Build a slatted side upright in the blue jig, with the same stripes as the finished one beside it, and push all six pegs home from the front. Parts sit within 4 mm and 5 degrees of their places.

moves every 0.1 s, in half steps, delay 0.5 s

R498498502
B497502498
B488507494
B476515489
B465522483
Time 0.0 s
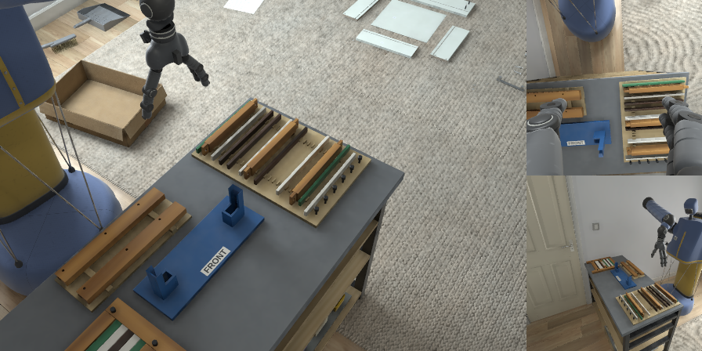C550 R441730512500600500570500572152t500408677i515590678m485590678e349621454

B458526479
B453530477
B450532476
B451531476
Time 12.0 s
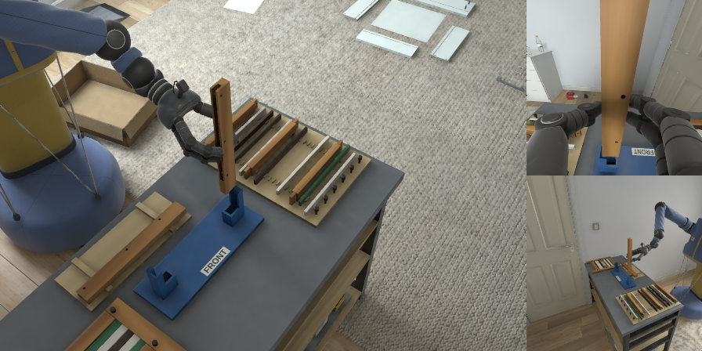C550 R475723460575534444441499420034t500472676i515528678m485528678e320632486

hold
R502516500498502496500
R502532496498502494500
R502540498
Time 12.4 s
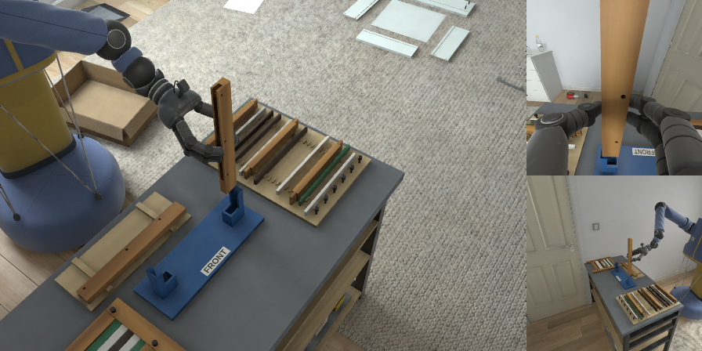C550 R475723460575534444441499420034t500472676i515528678m485528678e320632486

R500538500e494556454
R500546502502498498500e488572440
R500558500506498498500e494568450
R500552500e501552470
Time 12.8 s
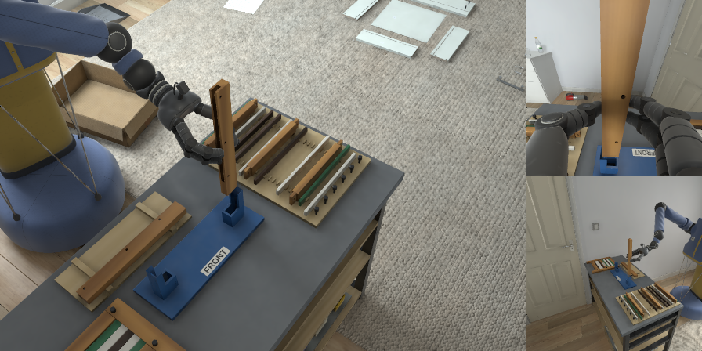C550 R475725460576533443440500420034t500472676i515528678m485528678e321633486

R500540506
R500534506
R502524504
R500512504
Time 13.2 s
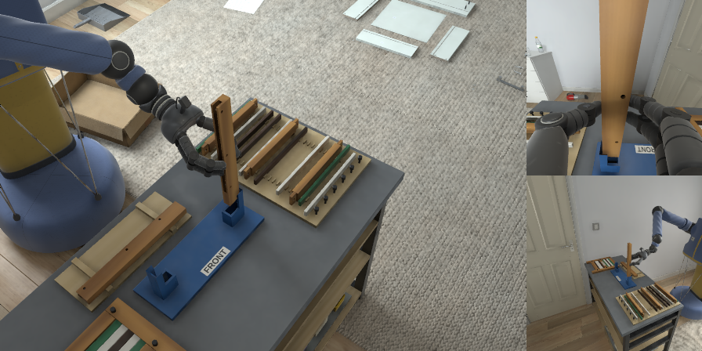C550 R476735459576533444440502420034t500472676i515528678m485528678e322642480

hold
hold
hold
R502516506498502502500
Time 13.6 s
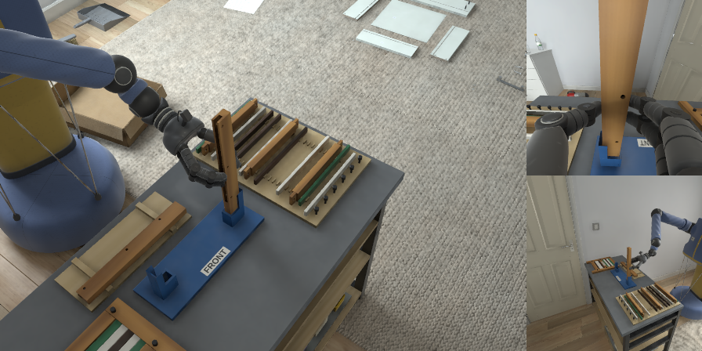C550 R476743459577533445441503420034t500472676i515528678m485528678e323648478

R502532508494502502500
R502538508e503554476
R502532504e491564460
R500526502e491554466
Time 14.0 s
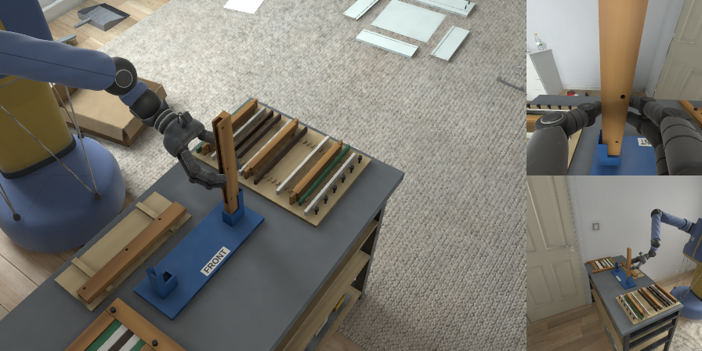C550 R476744459577533445441503419034t500472676i515528678m485528678e323649478

R498516502e497530482
R500510504e498520490
R500504504e496516490
Re496514490
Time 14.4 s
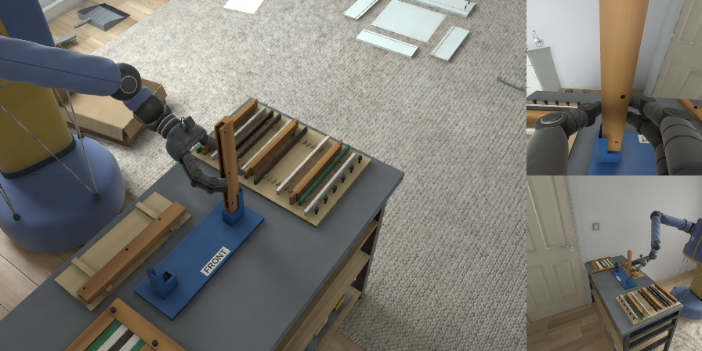C550 R476751459576532443440500420034t500472676i515528678m485528678e326653477

hold
Rt500518494i500485495m500485495
Rt500506499i500495499m500495499
R498504504t500499500i500501500m500501500
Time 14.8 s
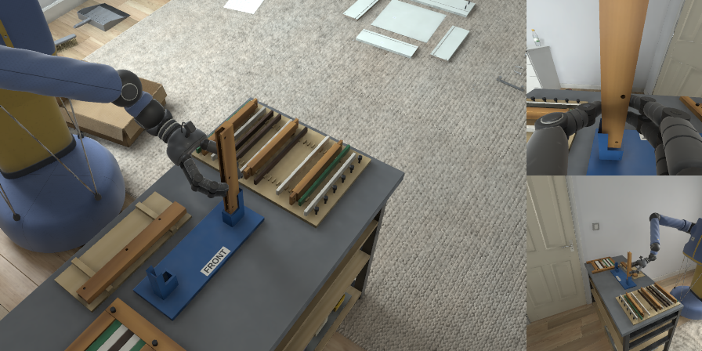C550 R476754459576532443440500420034t500472676i515528678m485528678e325659475

Rt500498500i500502500m500502500
R498502506500500502500t500497500i500503500m500503500
R496500508500500504500t500497500i500504500m500504500
R492494510504500506500t500492500i500507500m500508500
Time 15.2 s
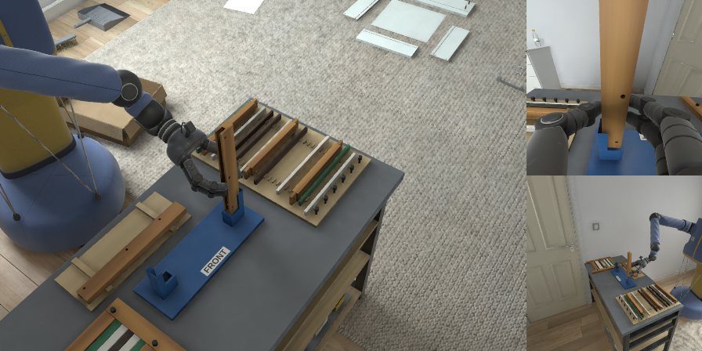C550 R476754459576532443440500420034t500471676i515528678m485528678e325658475

R485486513510500510500t500493500m500506500
R477478517511500516500t500495500
R471474525515500525500
R469470527521502527500t500501500i500499500m500499500
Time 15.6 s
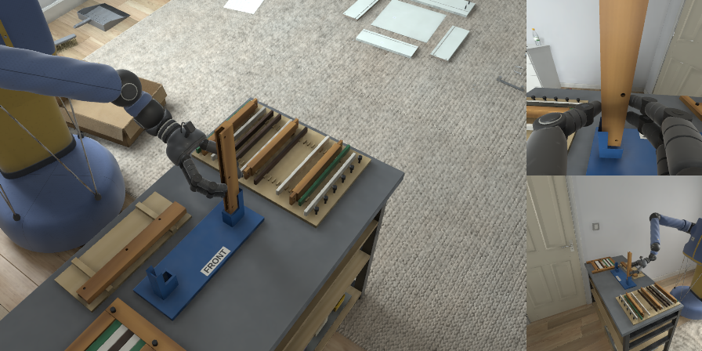C550 R475754460576532443440499420040t500468677i515531678m485531678e325658475

R467480517525508523500t500504499i500496499m500497499
R468492503527516519500t500501500i500499500m500499500
R468504493528522513500t500504499i500497499m500497499
R470512487526524507500t500500501i500501500m500500501
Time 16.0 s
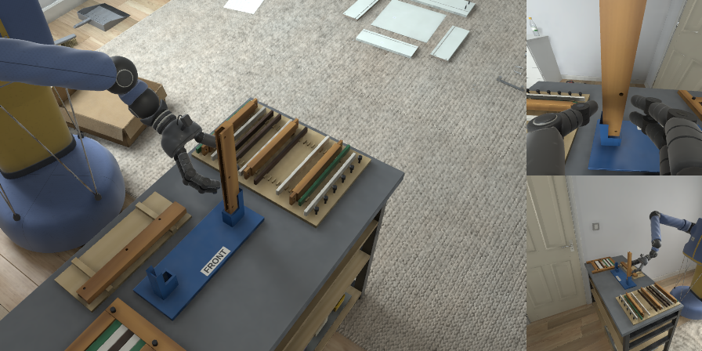C550 R471751463572544446441499420053t500461677i515537678m485537678e322654474

R473516481526526505500
R473516479526526505500m500501500
R473516481526526505500t500499500
R473514483526526505500
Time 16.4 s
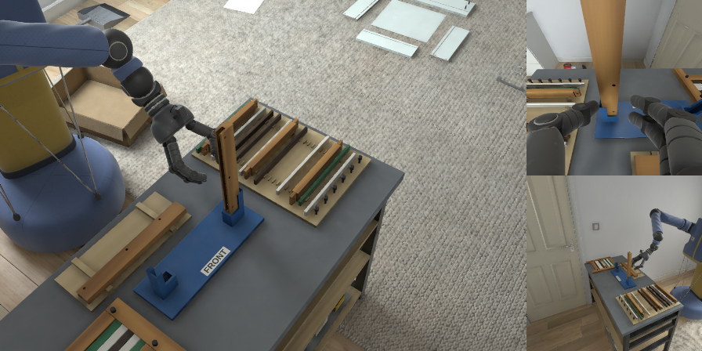C550 R463747465560563452434505425050t500463676i515535678m485535678e319649473

R471514483526526505500
R471516481526526503500
R473516479526524503500
R473514481526524505500
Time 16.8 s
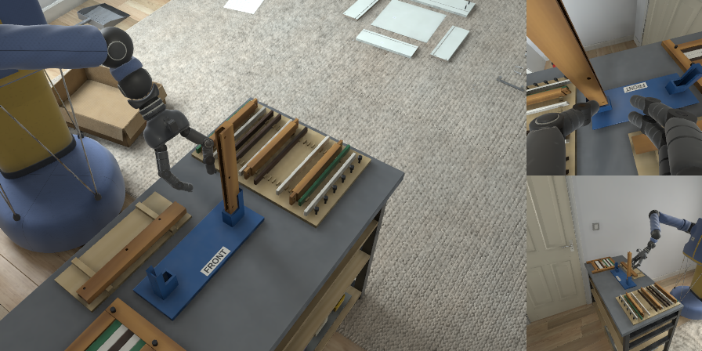C550 R457751460549575455421517441050t500463677i515535678m485535678e317652470

R471516481526524505500
R471516481526524505500
R473514481526526505500
R473516481526526505500
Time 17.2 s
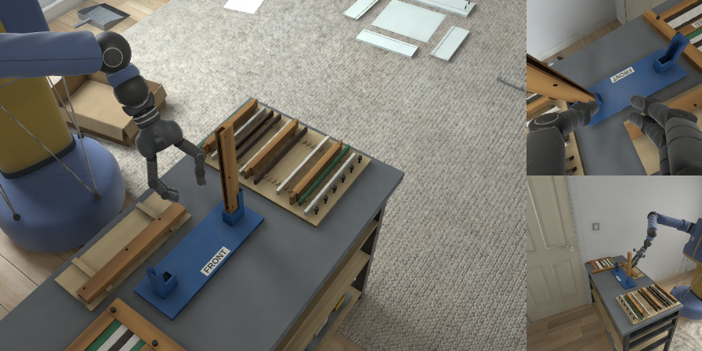C550 R450755455539584463411525462050t500463677i515535678m485535678e315657466

R471516479526524505500e485538477
R469516479524524505500e485520483
R471516481526526503500e485524481
R471516481526526503500
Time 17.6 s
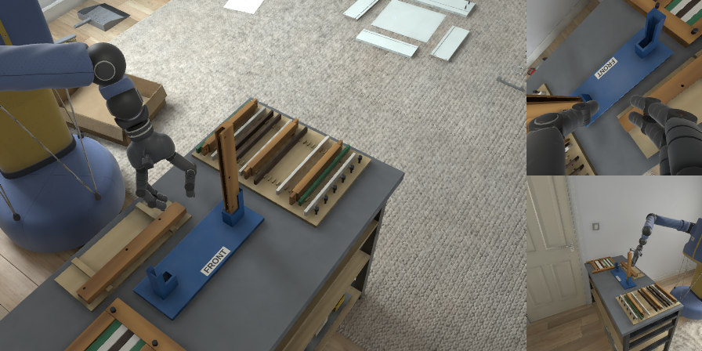C550 R443758451530592474405527485050t500463677i515535678m485535678e312662462

R471516479526524505500e485540479
R471518481526524505500e491528486
R471516481526524505500e489528486
R471516479526524503500e489540482
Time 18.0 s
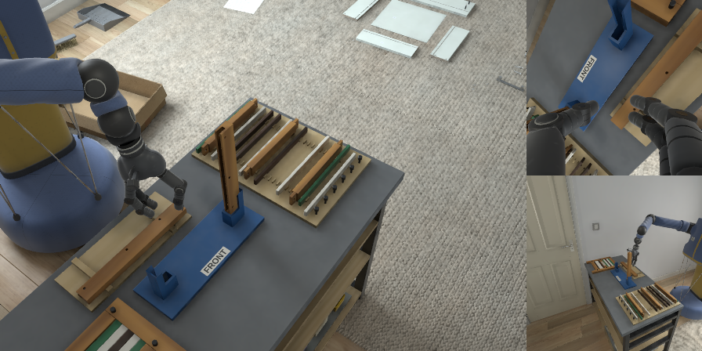C550 R436762446524596488404525509050t500463677i515535678m485536678e309665459

R469518479526524503500e485534481
R469516481526524505500e487532485
R471514483524524505500e491540486
R477516485520520503500
